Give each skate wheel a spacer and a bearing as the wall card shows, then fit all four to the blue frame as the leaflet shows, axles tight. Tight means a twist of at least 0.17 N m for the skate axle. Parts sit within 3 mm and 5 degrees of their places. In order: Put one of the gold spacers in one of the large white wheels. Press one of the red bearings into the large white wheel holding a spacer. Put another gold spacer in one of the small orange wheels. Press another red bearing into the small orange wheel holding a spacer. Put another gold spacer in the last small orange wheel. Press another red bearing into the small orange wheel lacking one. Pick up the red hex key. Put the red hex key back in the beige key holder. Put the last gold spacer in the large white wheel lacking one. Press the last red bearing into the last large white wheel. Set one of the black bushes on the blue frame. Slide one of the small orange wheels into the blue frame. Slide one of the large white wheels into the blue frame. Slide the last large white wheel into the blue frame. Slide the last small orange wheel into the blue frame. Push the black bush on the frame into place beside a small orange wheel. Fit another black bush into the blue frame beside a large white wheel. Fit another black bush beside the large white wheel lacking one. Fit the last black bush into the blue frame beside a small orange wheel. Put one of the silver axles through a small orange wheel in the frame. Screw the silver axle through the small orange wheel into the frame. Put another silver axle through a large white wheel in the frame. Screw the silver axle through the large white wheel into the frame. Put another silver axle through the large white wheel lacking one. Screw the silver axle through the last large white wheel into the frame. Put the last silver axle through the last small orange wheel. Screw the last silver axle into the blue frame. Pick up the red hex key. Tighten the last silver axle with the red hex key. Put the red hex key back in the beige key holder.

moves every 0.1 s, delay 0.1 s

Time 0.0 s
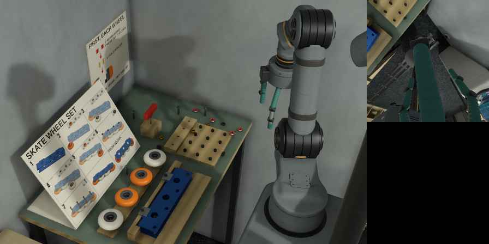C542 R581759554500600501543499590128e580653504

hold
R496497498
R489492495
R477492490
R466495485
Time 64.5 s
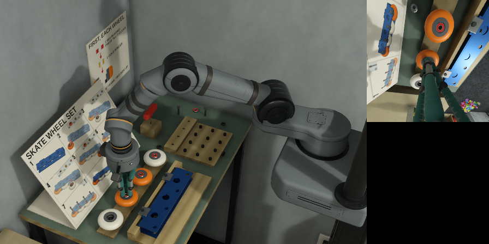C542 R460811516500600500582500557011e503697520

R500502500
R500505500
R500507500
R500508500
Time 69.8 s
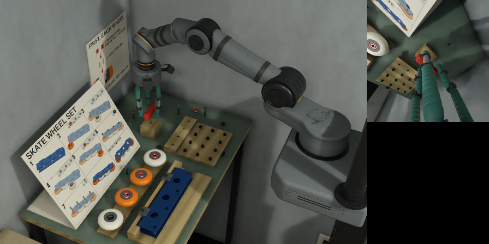C542 R474800606500600500409500542052e521704578

R500503500
R500501500
hold
R500500500500500500460
R500500500500500500460
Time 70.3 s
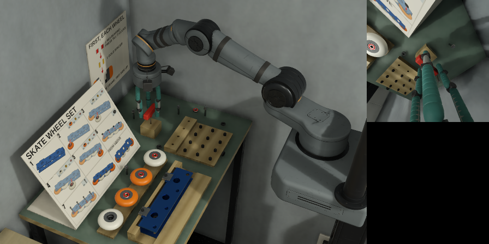C542 R474801606500600500410500543052e521705578

R500500500500500500460
hold
hold
R500500500500500500460
R500500500500500500460
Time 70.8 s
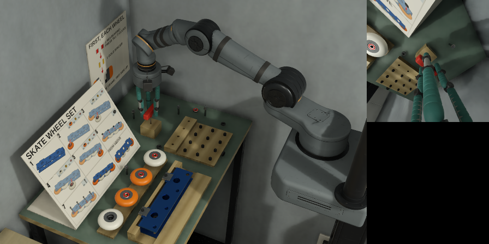C542 R474801606500600500410500543035e521705578

hold
R500500500
hold
R500498500
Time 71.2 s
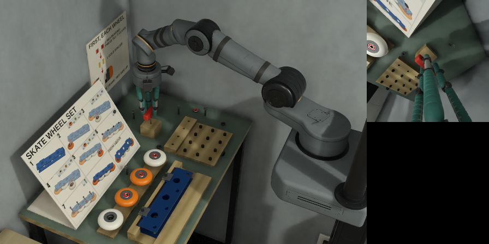C542 R474801606500600500410500543030e521704578

R500489500
R500477500
R500463500
R501456496
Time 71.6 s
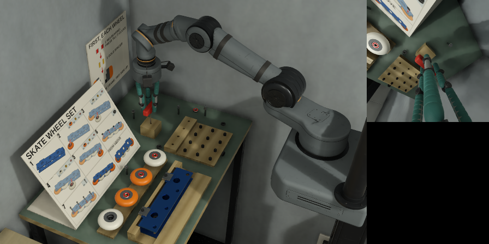C542 R474795606500600500410500543030e521702577

R504466479498500496500
R509484459496500492500
R510497447496500491500
R511502444496500491500
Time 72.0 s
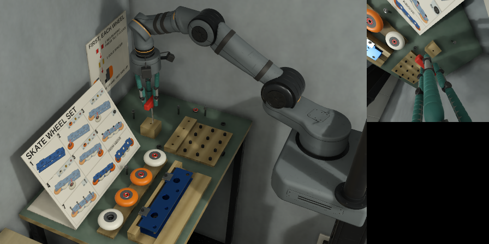C542 R477783595506600497410506543030e522693572

R512504444495500491500
R512505446495500491500
R512505446495500491500
R511504445495500491500
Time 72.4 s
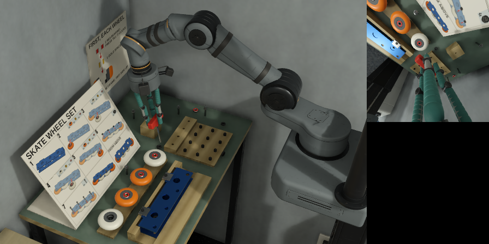C542 R481785572518598491412520542030e519689561

R511504445495500491500
R512505447495500491500
R511507452496500491500
R509509459496500492500
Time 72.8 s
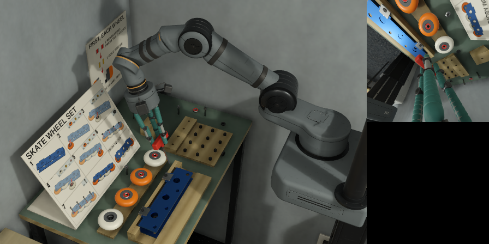C542 R486786551529595485415533540030e515688550

R505513475496500494500
R502515490e494515500
R501511499
hold
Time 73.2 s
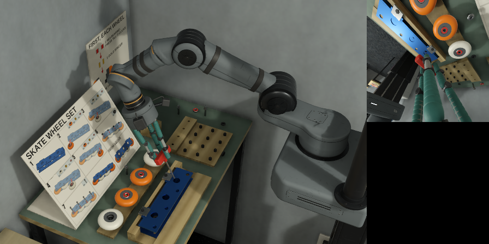C542 R488792539538591482418542539030e510694545

hold
R500499500500500500500
hold
hold
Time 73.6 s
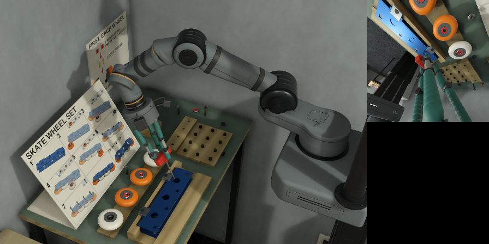C542 R488792539537591481418542539030e510694546

R501503502499500500500
R503507503498501500500
R504509502498501500500
R504510500
